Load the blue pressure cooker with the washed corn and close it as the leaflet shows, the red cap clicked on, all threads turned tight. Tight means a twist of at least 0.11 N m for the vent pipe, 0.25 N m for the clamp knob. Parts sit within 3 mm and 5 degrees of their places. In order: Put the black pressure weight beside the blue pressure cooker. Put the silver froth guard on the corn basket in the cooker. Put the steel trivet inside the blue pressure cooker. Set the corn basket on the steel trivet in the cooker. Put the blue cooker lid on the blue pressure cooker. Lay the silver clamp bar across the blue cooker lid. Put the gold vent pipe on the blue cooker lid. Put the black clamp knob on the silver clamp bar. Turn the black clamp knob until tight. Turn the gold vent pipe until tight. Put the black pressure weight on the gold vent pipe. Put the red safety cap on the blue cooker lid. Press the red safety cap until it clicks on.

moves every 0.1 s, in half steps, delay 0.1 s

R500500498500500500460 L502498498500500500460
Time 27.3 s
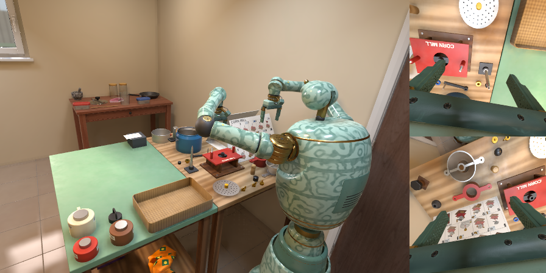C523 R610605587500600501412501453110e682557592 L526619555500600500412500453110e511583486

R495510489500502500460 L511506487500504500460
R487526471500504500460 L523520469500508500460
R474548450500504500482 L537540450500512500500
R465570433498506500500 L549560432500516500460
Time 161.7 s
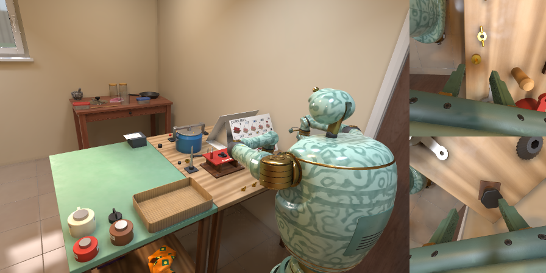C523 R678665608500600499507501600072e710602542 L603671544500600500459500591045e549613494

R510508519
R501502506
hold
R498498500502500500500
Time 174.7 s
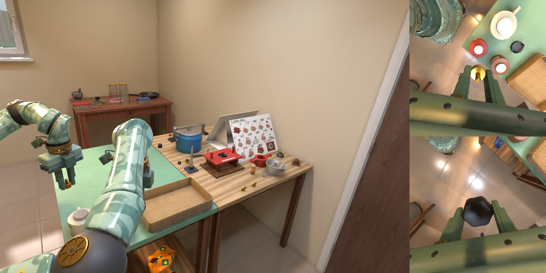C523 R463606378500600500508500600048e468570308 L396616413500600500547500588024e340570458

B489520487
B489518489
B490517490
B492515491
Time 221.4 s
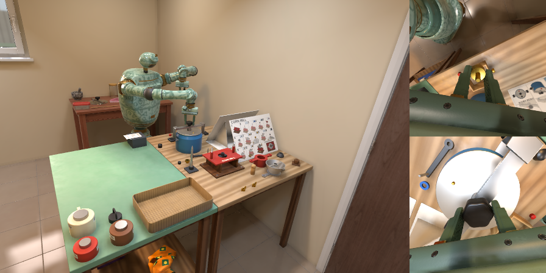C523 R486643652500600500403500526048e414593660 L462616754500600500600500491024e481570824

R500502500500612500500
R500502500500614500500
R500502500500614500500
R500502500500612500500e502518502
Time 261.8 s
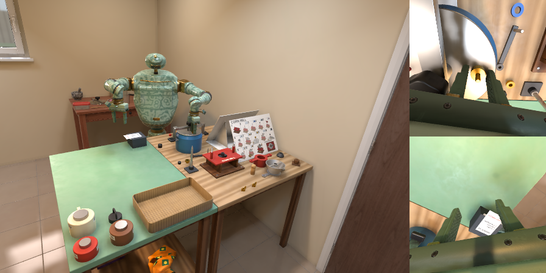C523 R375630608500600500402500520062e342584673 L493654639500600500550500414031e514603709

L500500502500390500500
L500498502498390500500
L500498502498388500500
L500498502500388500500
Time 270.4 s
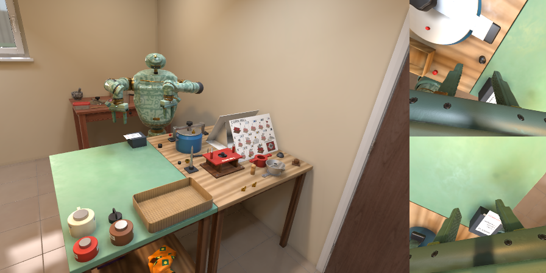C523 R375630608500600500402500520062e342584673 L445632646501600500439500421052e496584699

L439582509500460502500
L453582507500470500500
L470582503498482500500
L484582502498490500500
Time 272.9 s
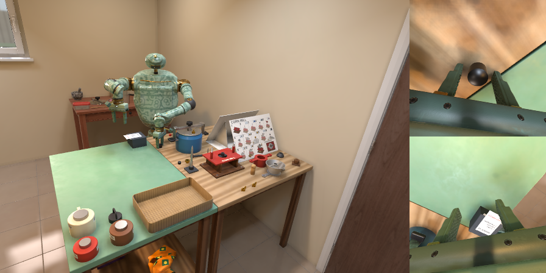C523 R375630608500600500402500520062e342584673 L430690649500600500465500406041e483617696

hold
hold
hold
L500480500
L500458500
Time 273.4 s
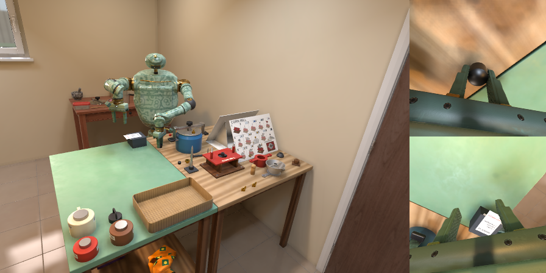C523 R375630608500600500402500520062e342584673 L430690649500600500465500406031e483617696

L500434500
L498414502
L498402502
L500400502
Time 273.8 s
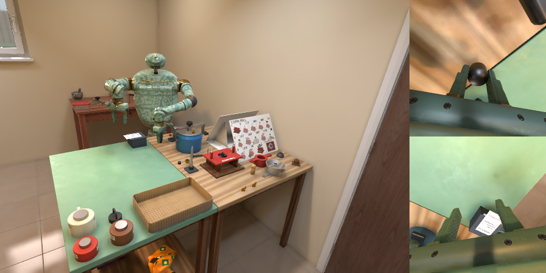C523 R375630608500600500402500520062e342584673 L430677649500600499465499406031e486609695

L502396502
L502392504
L510390503502502502500
L524392501502504502500
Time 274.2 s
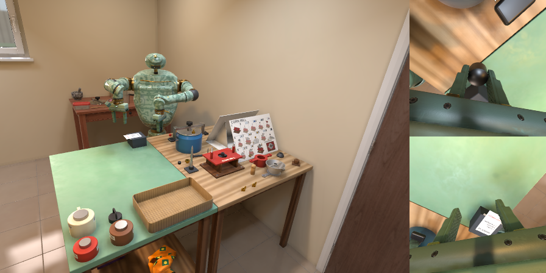C523 R375630608500600500402500520062e342584673 L431654650500600499465500406031e488595695

L544400497500510500500
L560410493500516500500
L577420490500522500500
L589428486500526500500
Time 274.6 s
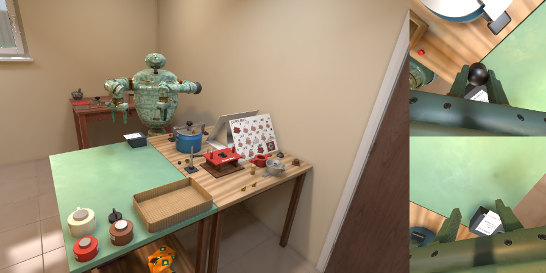C523 R375630608500600500402500520062e342584673 L440633649499600500458500409031e494583698

L595440488502526500500
L599450487500528498500
L605464484500530498500
L607478484500530498500
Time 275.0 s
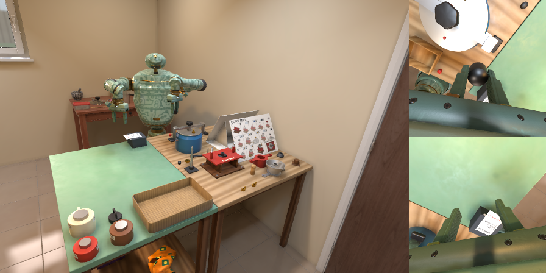C523 R375630608500600500402500520062e342584673 L461619645499600500440500420031e503579703

L607498484500530498500
L601512485500528498500
L581528489500522500500
L560544493500516500500
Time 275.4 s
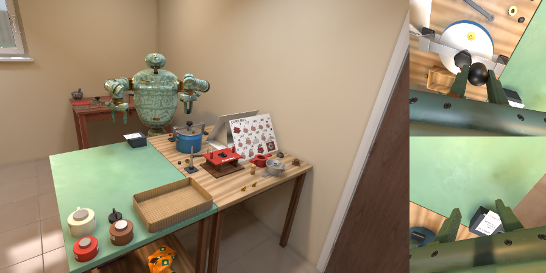C523 R375630608500600500402500520062e342584673 L484618641500600500423500436031e509583707

L536558496500510498500
L516566498498506498500
L504554500
L500534502500500500500
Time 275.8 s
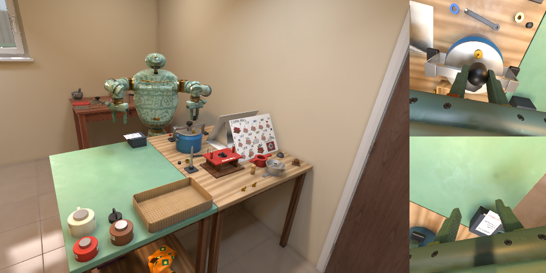C523 R375630608500600500402500520062e342584673 L493630640500600500418500443031e513592708

L498516502
hold
hold
hold
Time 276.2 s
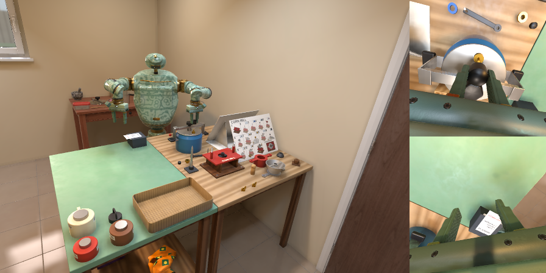C523 R375630608500600500402500520062e342584673 L493635640500600500418500443031e513595708

L498510500
L498524500
L498538500
L498544500e502520502
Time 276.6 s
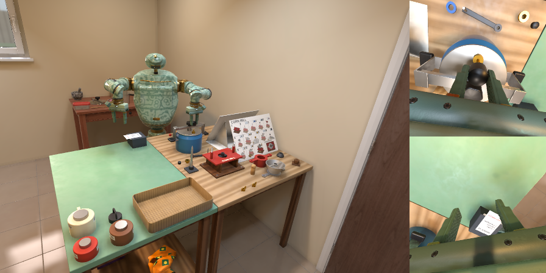C523 R375630608500600500402500520062e342584673 L493638640500600500418500443031e513597708

L498536500
L500524502
L500512502
L500506502
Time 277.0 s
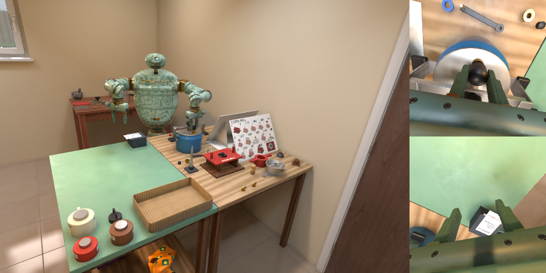C523 R375630608500600500402500520062e342584673 L493646640500600500418500443031e514601709

hold
hold
hold
L498502500
L498506500
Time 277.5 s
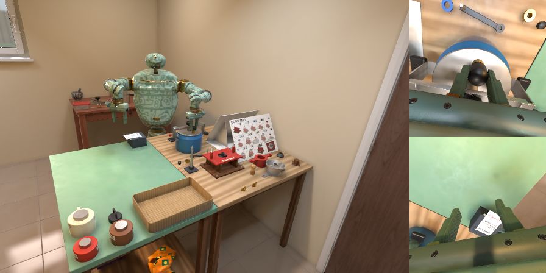C523 R375630608500600500402500520062e342584673 L493647640500600500418500443031e514601709

L500510502
L500512502
L500510502
L500506500
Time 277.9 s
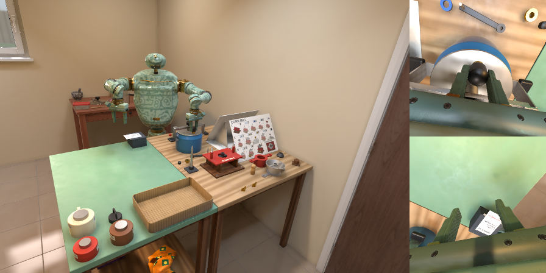C523 R375630608500600500402500520062e342584673 L493650640500600500418500443031e514603709

hold
L498500502
hold
hold
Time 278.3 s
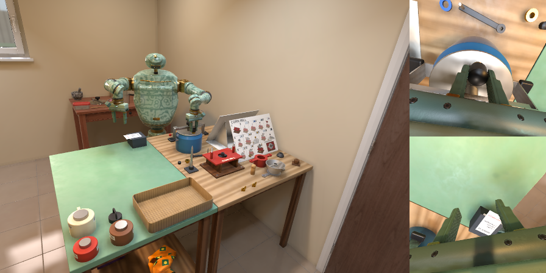C523 R375630608500600500402500520062e342584673 L493650639500600500418500443031e514603709

L500502502500500500511
hold
hold
hold
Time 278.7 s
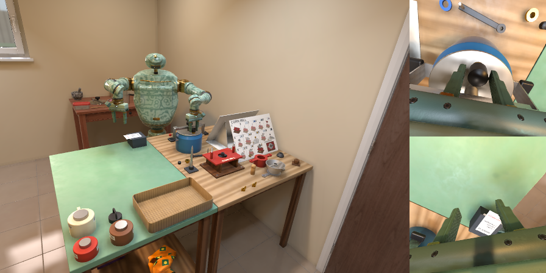C523 R375630608500600500402500520062e342584673 L493651640500600500418500443042e514603709

L500496500
L498488500
L498478502
L500464502
L500448502
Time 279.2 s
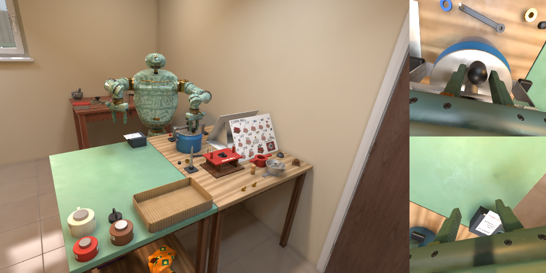C523 R375630608500600500402500520062e342584673 L492648640500600500418500443042e514602709

L498436500
L500430500
L500442500
L500462502
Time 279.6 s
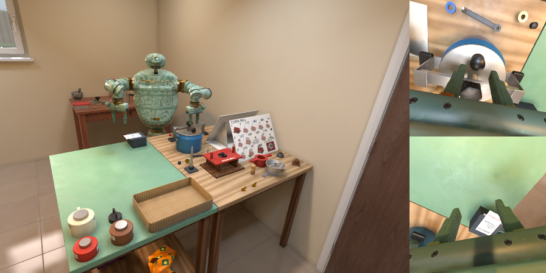C523 R375630608500600500402500520062e342584673 L492635639500600500418500443042e513595708

L500480502
hold
hold
hold
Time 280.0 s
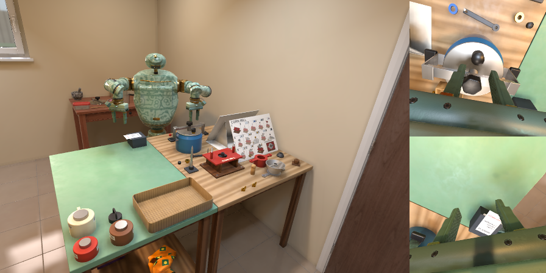C523 R375630608500600500402500520062e342584673 L492630640500600500418500443042e513592708

L479500510500488500503
L452502521498474498500
L425504532498458496500
L402506543497446494500
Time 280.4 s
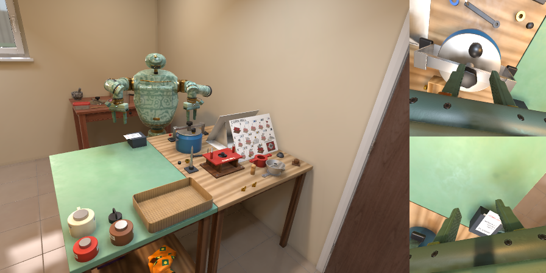C523 R375630608500600500402500520062e342584673 L486631643501600499426500432045e513591708

L393508548497442494500
L393510550498440496500
L401512555498440496500
L410518560498442496500
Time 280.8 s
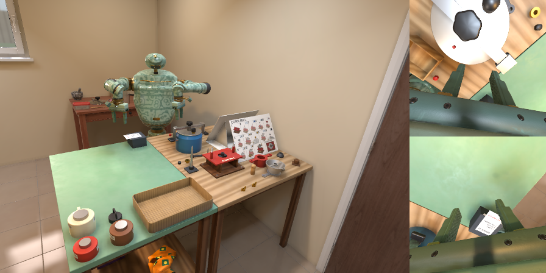C523 R375630608500600500402500520062e342584673 L463633653506600498463501407045e511586707

L427528570500444496500
L445538583500444496500
L460548593502446496500
L473554600502448496500
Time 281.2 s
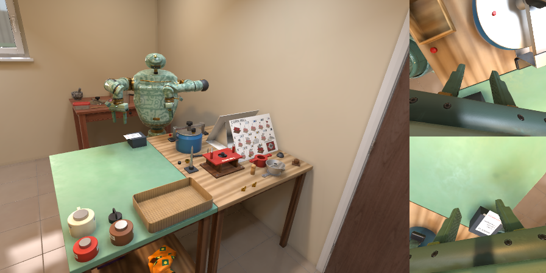C523 R375630608500600500402500520062e342584673 L450639667510599500500500400045e507580705

L479558603502448496500
L479558603504448496500
L479558601504450496500
L480560597504452496500
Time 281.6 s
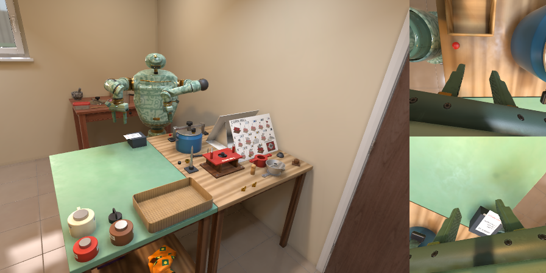C523 R375630608500600500402500520062e342584673 L445652689513599506539500408045e506579705

L486566574502464498500
L491568545502478500500
L494554523502490500500
L499536506
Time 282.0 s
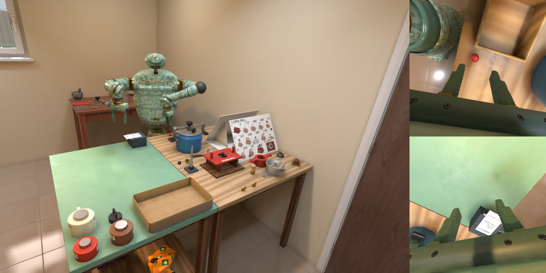C523 R375630608500600500402500520062e342584673 L442666705513599511563500422045e502584702

L500518502
hold
hold
hold
L500516504
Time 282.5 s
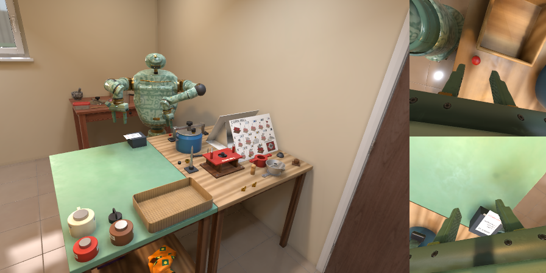C523 R375630608500600500402500520062e342584673 L442671706513598511564500423045e501588701

L503536506
L505552508
L503560508
L503556506
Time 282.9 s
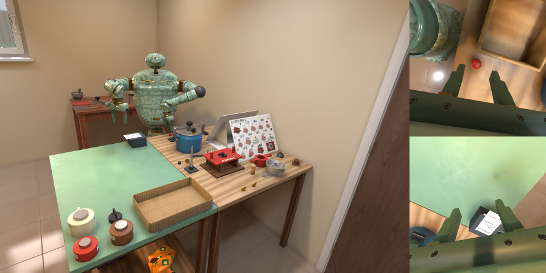C523 R375630608500600500402500520062e342584673 L443678707513598511563500423045e501593700

L500546504
L500532502
L500520500
hold
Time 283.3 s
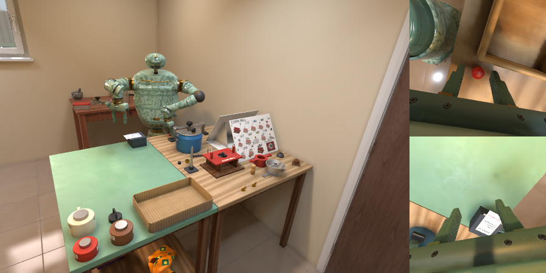C523 R375630608500600500402500520062e342584673 L443689708513598511564500423045e500602700

hold
L500500502500500500460
L500500502500500500460
L500498502500500500469
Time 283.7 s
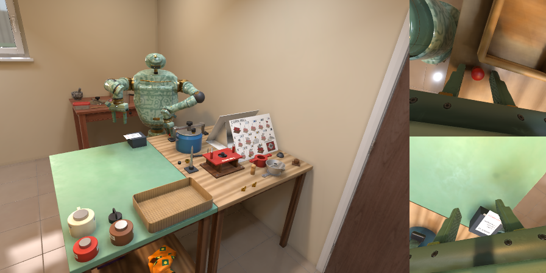C523 R375630608500600500402500520062e342584673 L443690708513598511563500423031e500602700

hold
hold
L500500500
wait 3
L498478502
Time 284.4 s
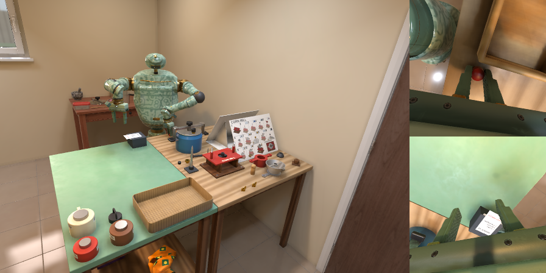C523 R375630608500600500402500520062e342584673 L443690708513598511563500423021e500602700

L498454500
L500430500
L500412500500498500500
L504404496500494500500
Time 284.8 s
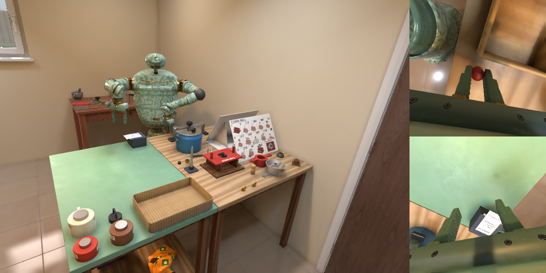C523 R375630608500600500402500520062e342584673 L443681708513599511563500423021e501595700

L511402489502488500500e523428524
L521402476502474500500e532432535
L530404464500460500500
L539404453500450498500
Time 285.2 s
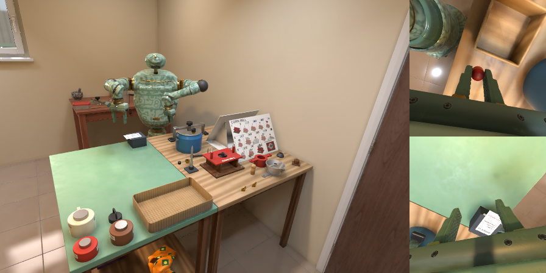C523 R375630608500600500402500520062e342584673 L445660705512599512572500430021e506579705

L546404445502442498500
L550410440502438500500
L552420438500434500500
L553440434500432498500
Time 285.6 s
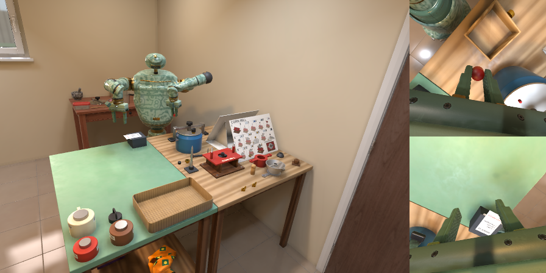C523 R375630608500600500402500520062e342584673 L455639693506598517594501466021e514565717

L553458430500430498500
L554476426500428500500e507500507
L556492425498428500500e512520499
L555510432498434498500e511534489
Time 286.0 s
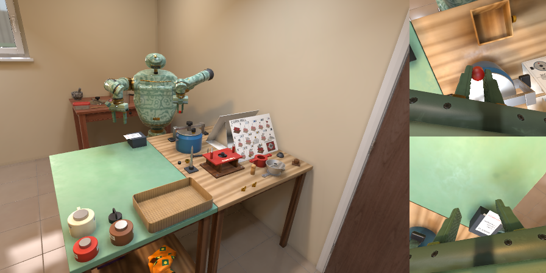C523 R375630608500600500402500520062e342584673 L466629677496598518598500519021e516561721

L544522443498444498500e508538485
L526534465498466498500
L509538487498488498500
L500524500
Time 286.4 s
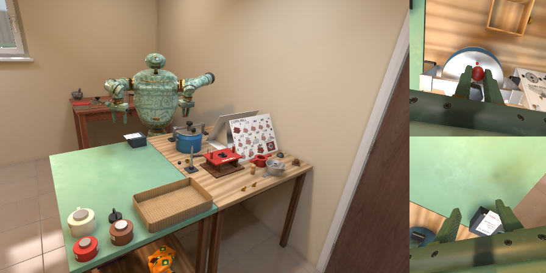C523 R375630608500600500402500520062e342584673 L475633665490598515583500556021e518568719

L498508502500500500500
hold
hold
L500510502
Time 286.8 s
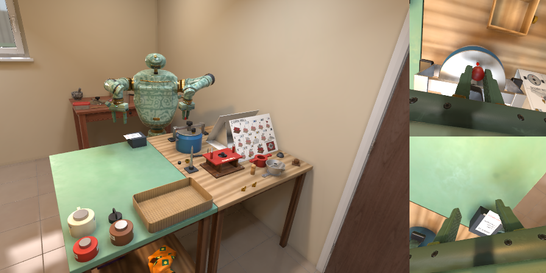C523 R375630608500600500402500520062e342584673 L475637664490598514582500557021e518570718

L502524502
L504538502
L504548502
L502552502
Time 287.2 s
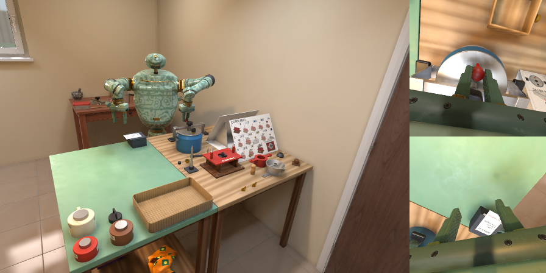C523 R375630608500600500402500520062e342584673 L476642664490598514582500557021e519573718

L500546502
L500534502
L500522502
L500512500
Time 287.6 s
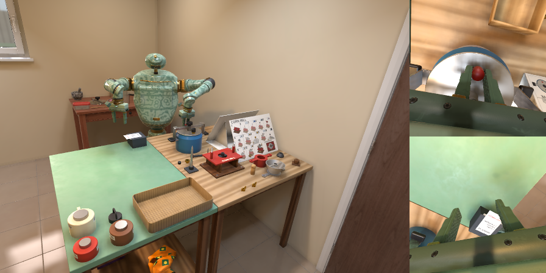C523 R375630608500600500402500520062e342584673 L476652664490598515582500557021e519578716

L500506500
L500504500
hold
hold
L500504500500500500510
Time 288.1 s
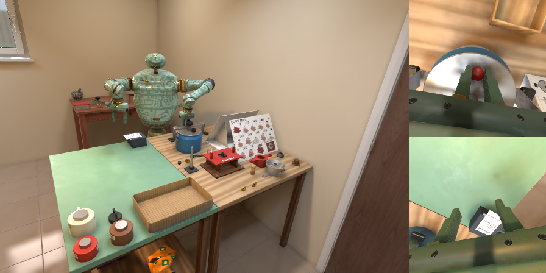C523 R375630608500600500402500520062e342584673 L476653664490598514582500557021e519579716

hold
hold
hold
L500496502
L500490502
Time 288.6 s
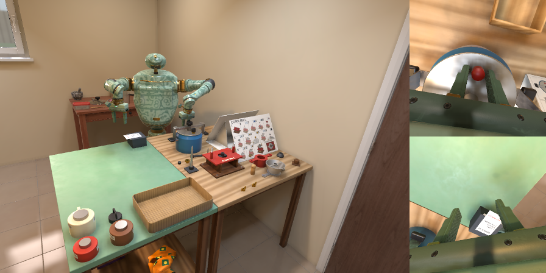C523 R375630608500600500402500520062e342584673 L476654664490598514582500557031e519579716

L500482500498500498500
L498476500494500497500
L498478502489500491500
L500484500483500488500
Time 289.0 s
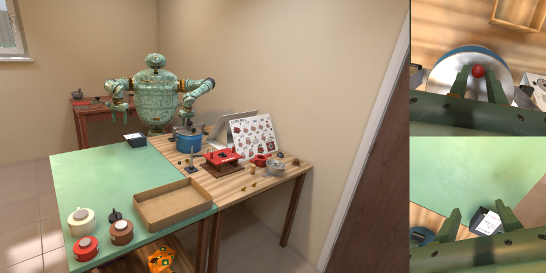C523 R375630608500600500402500520062e342584673 L476651664491599512582500557031e520577717

L500490500483500490500
L500492502489500491500
L500496502493500495500
hold
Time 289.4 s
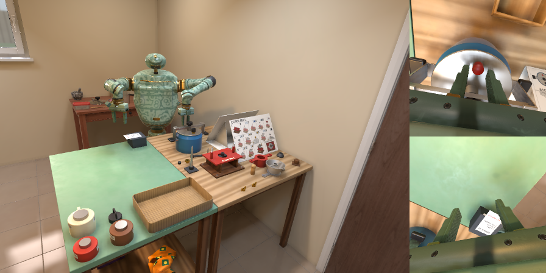C523 R375630608500600500402500520062e342584673 L476648664498600502582500557031e520574719

hold
hold
L500498500500500500469
hold
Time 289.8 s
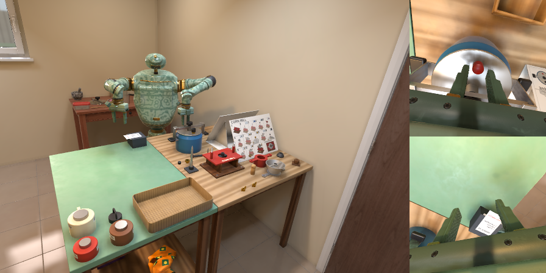C523 R375630608500600500402500520062e342584673 L476648664500600500582500557028e521574719

hold
hold
L500500502
L500504502
L500508502
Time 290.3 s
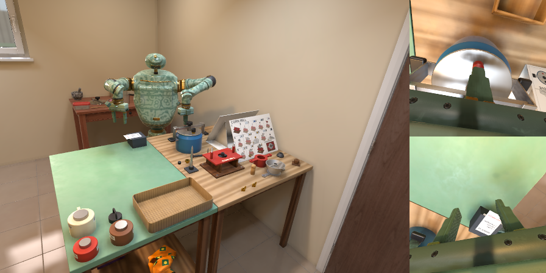C523 R375630608500600500402500520062e342584673 L476648664500600500582500557000e521574719

L500510502
L500510502
L500512502
L500516502
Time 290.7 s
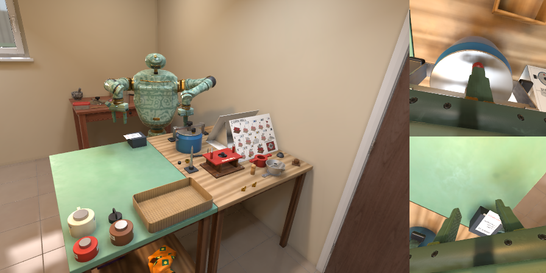C523 R375630608500600500402500520062e342584673 L476650664500600499582501557000e521575719

L500522502
L500526502
L500526502
hold
